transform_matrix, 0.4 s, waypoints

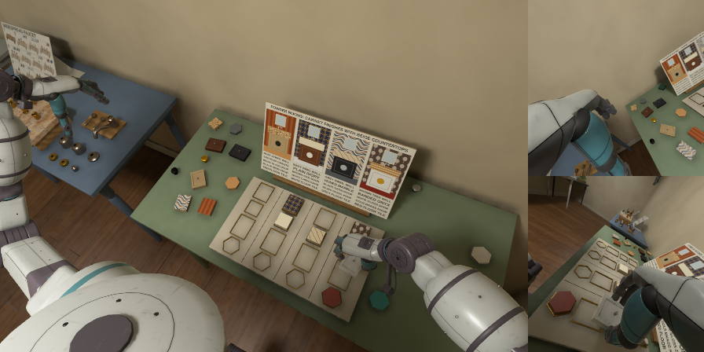R 506 -175 122, 1 0 -100, 15 99 0, 52, tips 21 22 153, 33 94 154, 9 94 154. L 439 673 483, 0 0 -100, -100 0 0, 119, tips 21 14 152, 34 -129 154, 9 -130 154. Base. Camera 160 -197 1143, 41 35 -84, 49 -86 -13
right matrix: -0.989 0.151 0.008 0.506 0.151 0.989 -0.003 -0.175 -0.008 -0.001 -1.000 0.122; gripper: 0.052; thumb: 0.021 0.022 0.153; index: 0.033 0.094 0.154; middle: 0.009 0.094 0.154
left matrix: -0.001 -1.000 -0.001 0.439 -1.000 0.001 0.004 0.673 -0.004 0.001 -1.000 0.483; gripper: 0.119; thumb: 0.021 0.014 0.152; index: 0.034 -0.129 0.154; middle: 0.009 -0.130 0.154
base: 0.000 0.000 0.000

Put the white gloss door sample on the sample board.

right matrix: -1.000 0.006 -0.002 0.475 0.006 1.000 0.003 -0.154 0.002 0.003 -1.000 0.082; gripper: 0.037; thumb: 0.023 0.052 0.146; index: 0.032 0.079 0.152; middle: 0.008 0.080 0.151
left matrix: 0.000 -1.000 0.001 0.439 -1.000 0.000 0.004 0.673 -0.004 -0.001 -1.000 0.484; index: 0.033 -0.130 0.154
